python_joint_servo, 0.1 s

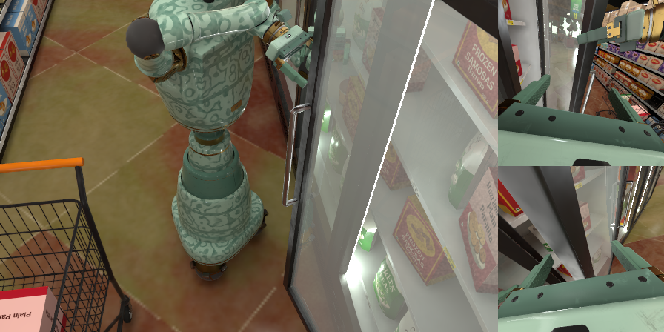R joints -31 145 66 118 -138 83 66, 522 -141 1408, 92 -2 -38, -2 -100 0, 110. L joints 48 7 -14 125 -147 90 -32, 461 14 1338, 46 -88 -7, -89 -46 -5, 110. Torso joints 408. Camera 970 -999 2081, -41 54 -73, 79 61 1
right.servo_j([-0.533, 2.527, 1.155, 2.052, -2.417, 1.440, 1.156])
right.gripper.move(0.110)
left.servo_j([0.843, 0.126, -0.238, 2.187, -2.572, 1.569, -0.554])
left.gripper.move(0.110)
torso.move(0.408)

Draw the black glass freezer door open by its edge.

right.servo_j([-0.552, 2.516, 1.142, 2.020, -2.423, 1.404, 1.141])
